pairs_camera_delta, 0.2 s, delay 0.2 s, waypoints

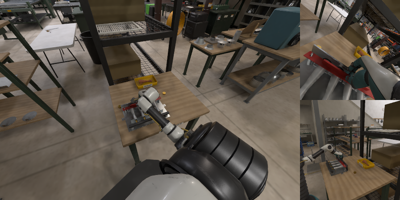R -57 11 811, -6 58 81, -38 -76 52, 0, tips 15 40 124, 25 54 126, 6 55 125, -10 43 56, -22 42 51. Base. Head -42 47. Camera 682, 0 -68 -73

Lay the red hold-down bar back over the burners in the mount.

position x=+2 y=-4 z=-11 grip=+16 thumb thumb_x=+0 thumb_y=-9 thumb_z=+0 index index_x=+0 index_y=+9 index_z=-1 middle middle_x=+0 middle_y=+9 middle_z=-1 ring ring_x=+0 ring_y=+0 ring_z=+3 little little_x=+1 little_y=-2 little_z=+2 | base forward=+0 left=+0 turn_left=+0.0
